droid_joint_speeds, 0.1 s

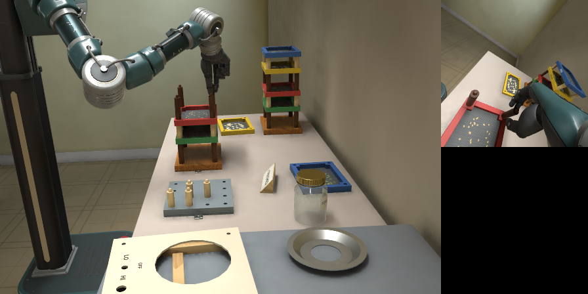R joints 30 35 -31 106 69 -82 -36, 479 -77 198, 0 0 -100, 25 97 0, 23, tips 15 28 124, 23 66 126, 6 66 126, -10 40 62, -21 39 58. Torso joints 671. Base. Camera 414 -1373 469, 6 94 -33, 100 -8 -4

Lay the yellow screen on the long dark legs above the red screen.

[0.22, -0.06, 0.02, 0.12, -0.03, -0.17, 0.40, 0.76, 0.000, 0.000, 0.000, 0.000, 0.000, 0.000, 0.000, 0.000, 0.000, 0.000, -0.001, 0.013, 0.000, 0.000, 0.000, -0.001, 0.000, 0.000, 0.00]
